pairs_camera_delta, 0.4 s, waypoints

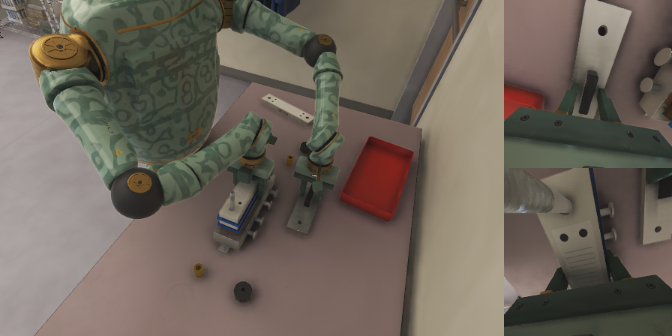R -8 62 884, -5 70 71, 91 32 -25, 60. L 171 78 945, -5 69 72, -91 -32 25, 36. Base. Camera 752, 5 -70 -72

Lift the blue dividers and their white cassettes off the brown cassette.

R: position x=+1 y=-7 z=-7 rotation rx=+0.0 ry=-0.2 rz=-0.7 grip=-10 | L: position x=+0 y=+0 z=+0 rotation rx=+0.1 ry=-0.2 rz=-0.2 | base forward=+0 left=+0 turn_left=+0.0
